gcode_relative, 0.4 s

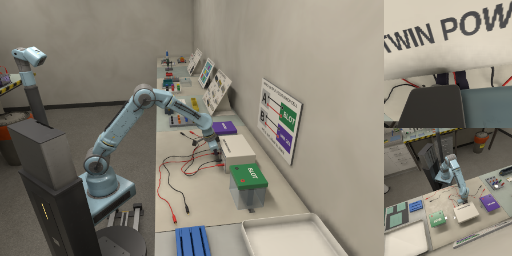R 491 -428 42, 21 -24 -95, -75 -66 0, 11. Base. Camera -526 -983 749, 74 51 -44, 56 -83 -2

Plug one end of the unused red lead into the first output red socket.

G91 G1 X-5.8 Y5.6 Z0.0 A0.1 B-0.2 C-0.3 S22.0
